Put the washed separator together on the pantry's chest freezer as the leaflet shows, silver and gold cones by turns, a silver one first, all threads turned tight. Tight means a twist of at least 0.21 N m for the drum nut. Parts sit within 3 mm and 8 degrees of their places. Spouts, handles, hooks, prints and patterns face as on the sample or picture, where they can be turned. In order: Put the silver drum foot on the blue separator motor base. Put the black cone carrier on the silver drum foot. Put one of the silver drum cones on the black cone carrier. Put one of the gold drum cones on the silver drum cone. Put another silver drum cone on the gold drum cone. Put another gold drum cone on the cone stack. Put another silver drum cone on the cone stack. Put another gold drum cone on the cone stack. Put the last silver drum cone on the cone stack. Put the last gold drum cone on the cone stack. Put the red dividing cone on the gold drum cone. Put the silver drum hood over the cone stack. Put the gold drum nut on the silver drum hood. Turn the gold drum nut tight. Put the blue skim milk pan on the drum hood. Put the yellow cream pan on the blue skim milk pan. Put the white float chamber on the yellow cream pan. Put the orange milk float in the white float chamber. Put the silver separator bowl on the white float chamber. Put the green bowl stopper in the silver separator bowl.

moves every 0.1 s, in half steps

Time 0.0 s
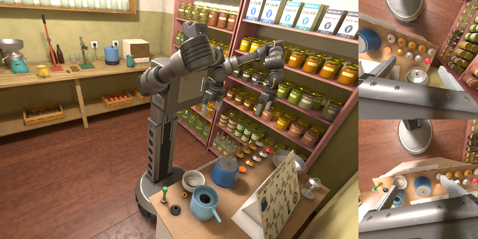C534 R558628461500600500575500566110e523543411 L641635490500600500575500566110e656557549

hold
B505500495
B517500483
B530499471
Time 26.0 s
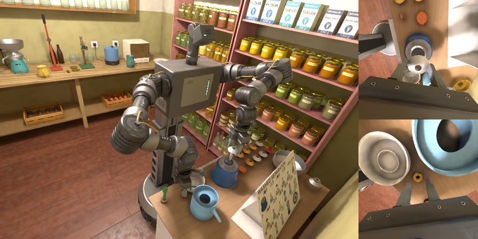C534 R529700390510599502520500402035e474600368 L588659425500600500533500406053e628565465

hold
L500500500
L500504500
L500508500
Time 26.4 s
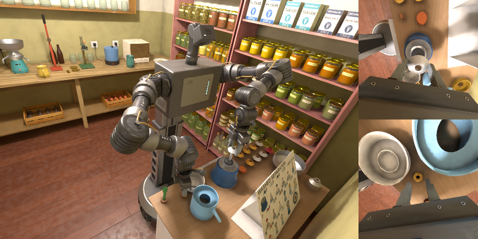C534 R529700390510599502520500402035e474600368 L588659425500600500533500406053e628565465

L500518500
L500526500
L501538501
L500546500
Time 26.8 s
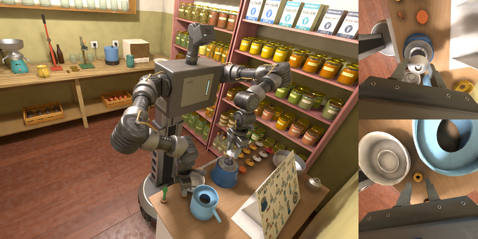C534 R529700390510599502520500402035e474600368 L588666425500600500533500406053e628569464

L500552500
L500554500
L500548500
L500534500
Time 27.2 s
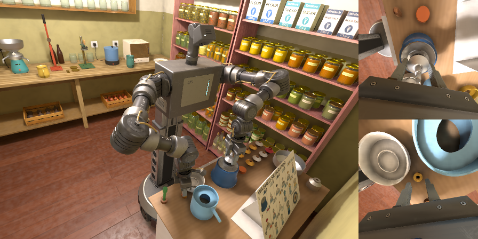C534 R529700390510599502520500402035e474600368 L588676425500600500533500406053e629577461

L500520500
hold
hold
L501500501
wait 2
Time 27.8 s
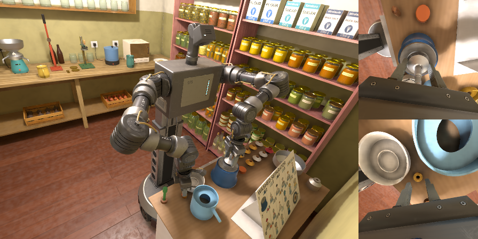C534 R529700390510599502520500402035e474600368 L588678425500600500533500406053e629579461

hold
L500500500500500500510
L500500500500500500507
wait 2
L499486501e498482504
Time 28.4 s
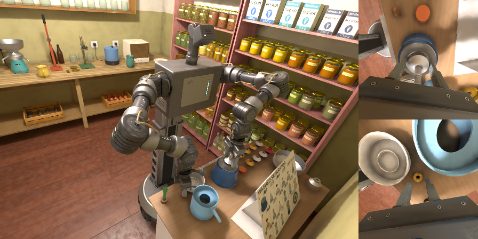C534 R529700390510599502520500402035e474600368 L588678425500600500533500406060e629579461

L499464501
L512450508
L534454523500504500500
L559472538500508500500
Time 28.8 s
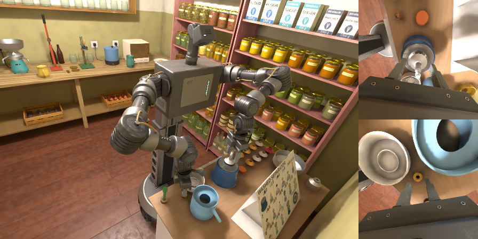C534 R529700390510599502520500402035e474600368 L591670427501600500532500405060e631573464

L577498546499510501500
L584520551501512501500
L585534552501514501500e564512553
L581542551500514500500
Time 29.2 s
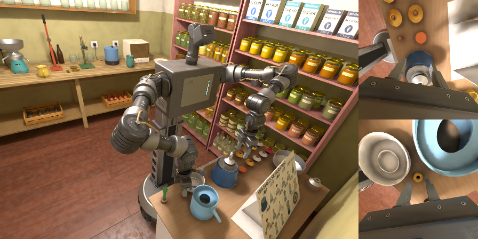C534 R530700390510599502520500402035e474600368 L607672437500600500524500403060e645573475

L577548549499514499500
L573554547500514500500
L573560545500514500500
L567564541501512499500
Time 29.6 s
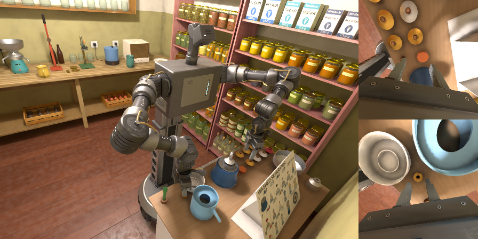C534 R529700390510599502520500402035e474600368 L623683447500600499514500401060e657580486

L558564537501510499500
L544554528500506500500e531548534
L532542520500504500500e524546527
L519526512e515530516
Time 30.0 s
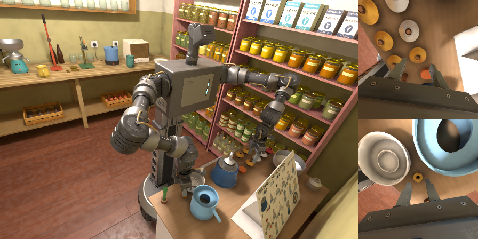C534 R529700390510599502520500402035e474600368 L633695453500600500508500400060e663590493

L508512506499502499500
L500502500
hold
hold
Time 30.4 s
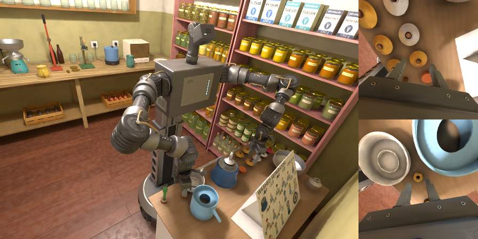C534 R529700390510599502520500402035e474600368 L634696453500600500507500400060e664592493

L499520499
L499542499
L499548499
L500538497
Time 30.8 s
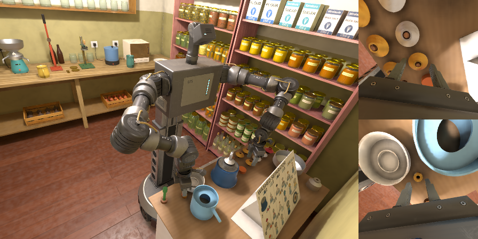C534 R529700390510599502520500402035e474600368 L634703453500600500507500400060e664597492

L500520500
L499506501
hold
L500500500500500500497
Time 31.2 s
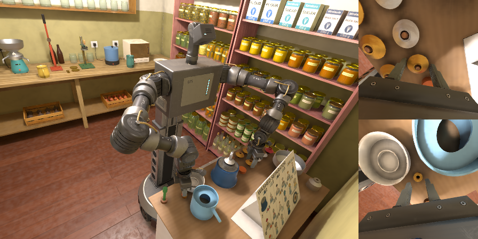C534 R529700390510599502520500402035e474600368 L633705453500600500507500400060e663599492

L500500500500500500496
hold
L500500500500500500497
hold
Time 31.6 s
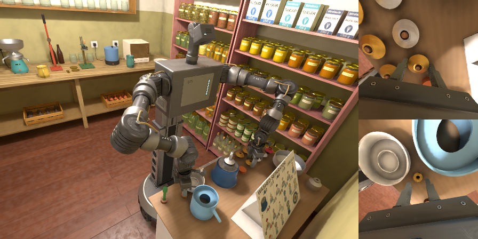C534 R529700390510599502520500402035e474600368 L634705453500600500507500400053e663599492

L500500500500500500497
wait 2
L500496500
L500474500
L497448500
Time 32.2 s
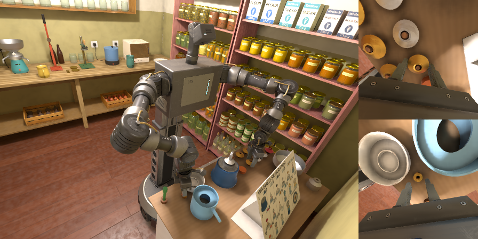C534 R529700390510599502520500402035e474600368 L634704453500600500507500400052e664598492

L485422492
L468408483e482428486
L453404472
L445410466
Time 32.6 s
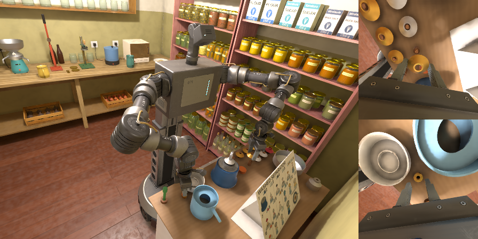C534 R529700391510599502520500402035e474600368 L628686450500600499507499400052e661584490

L437414460
L433420459
L430426458
L427430455
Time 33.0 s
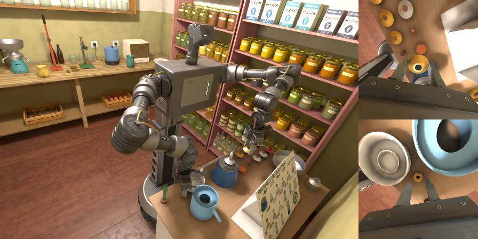C534 R529700390510599502520500402035e474600368 L615669441500600500507500400052e652573482

L422436452e436454453
L416446449e429458451
L415464448
L420482451
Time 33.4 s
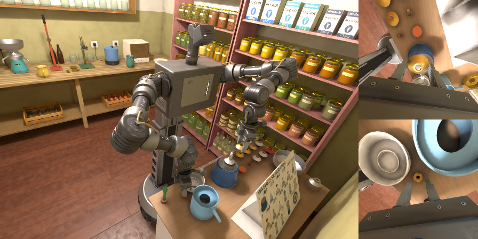C534 R529700390510599502520500402035e474600368 L597658431500600500507500400052e637565472

L438500462
L459510475
L481510488
hold
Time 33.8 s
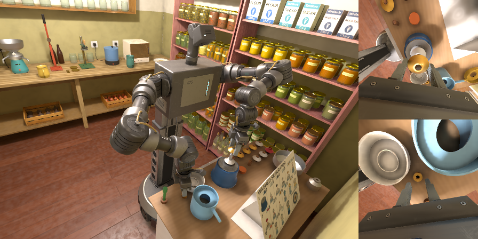C534 R529700390510599502520500402035e474600368 L588659425500600500507500400052e629567465

hold
hold
hold
L500506500
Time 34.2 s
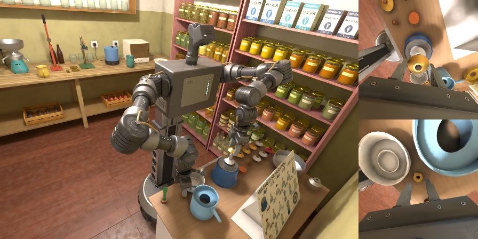C534 R529700390510599502520500402035e474600368 L588659425500600500507500400052e629567465

L499514501
L499528501
L500544500
L500558500
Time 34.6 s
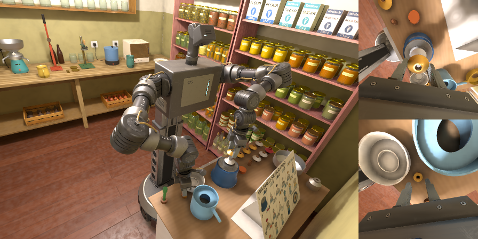C534 R529700390510599502520500402035e474600368 L588664425500600500507500400052e629571464

L500564500
L500556500e499536487
L500542500e498524491
L501522501
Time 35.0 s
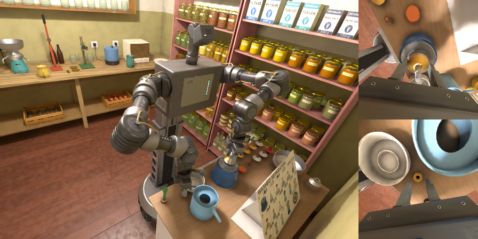C534 R529700390510599502520500402035e474600368 L588676425500600500507500400052e629578461

hold
hold
hold
L500500500500500500507
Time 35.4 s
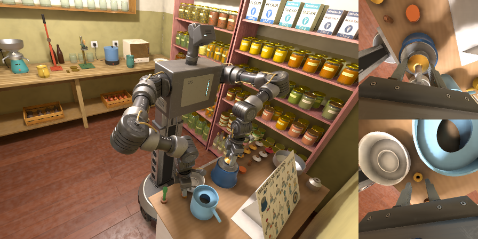C534 R529700390510599502520500402035e474600368 L588677425500600500507500400052e629579461

hold
hold
hold
L500486500
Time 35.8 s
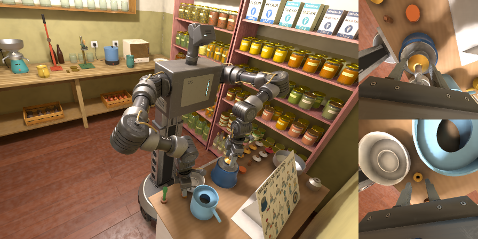C534 R529700390510599502520500402035e474600368 L588677425500600500507500400059e629579461

L500464500
L508444506
L522434515
L547448531
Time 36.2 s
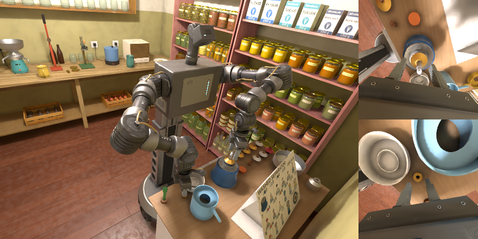C534 R529700390510599502520500402035e474600368 L591665427500600499507499400059e631572464

L573482547
L589516560e576502560
L593536561e576518560
L589546557e569524559
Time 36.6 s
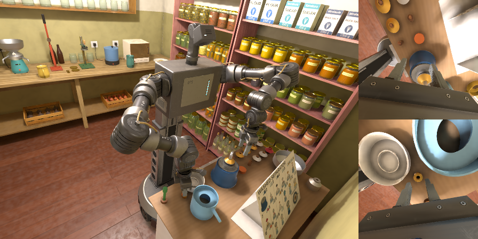C534 R530700390510599502520500402035e474600368 L608669439500600500507500400059e645571476

L586552557
L584554556
L584558556
L585560555
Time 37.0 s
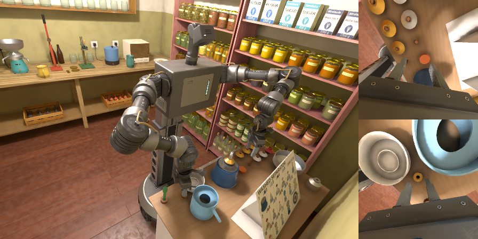C534 R529700390510599502520500402035e474600368 L626681450500600500507500400059e659579489

L584560554
L581558551e541536563
L578556551e537536564
L567546544e534544564
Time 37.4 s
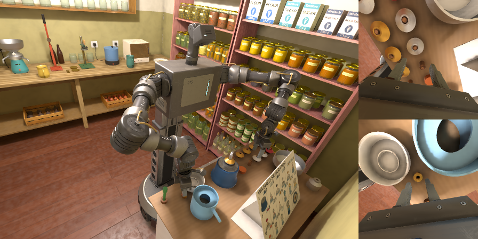C534 R529700390510599502520500402035e474600368 L643693461500600500507500400059e668588503

L549532534e524542551
L530518521
L512508508
hold
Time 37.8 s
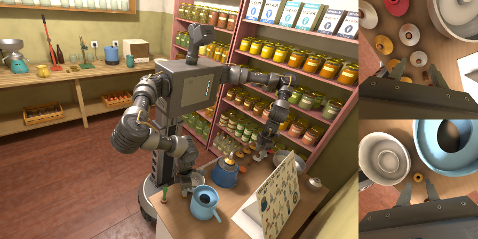C534 R530700391510599502520500402035e474600368 L648696465500600500507500400059e672594510

hold
hold
L500522500
L499542499
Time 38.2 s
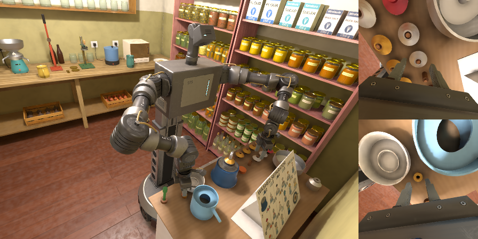C534 R529700391510599502520500402035e474600368 L648699464500600500507500400059e671595510

L499548499
L500538497
L499522499
hold
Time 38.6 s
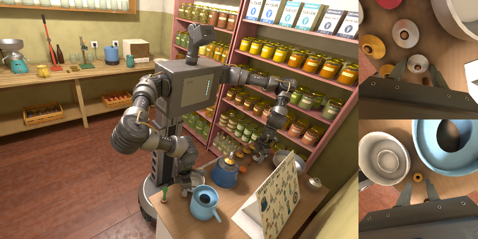C534 R529700390510599502520500402035e474600368 L648706464500600500507500400059e671600508

hold
L500500503500500500497
L501500501500498500496
hold
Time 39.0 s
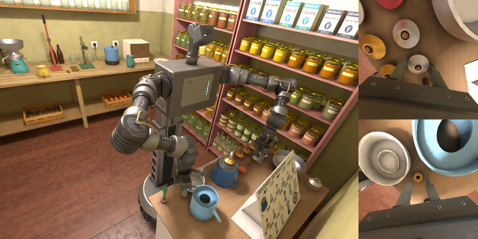C534 R529700390510599502520500402035e474600368 L648706464500600500508500400055e671601508

L500498500500500500497
hold
L500500500500500500497
L500500500
hold
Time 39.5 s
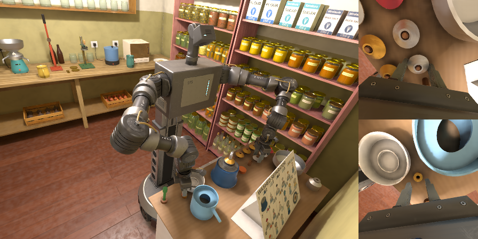C534 R529700390510599502520500402035e474600368 L648706464500600500508500400052e671600508

L500496500500500500496
L500474500500500500508
L496448498
L481424488e495446494
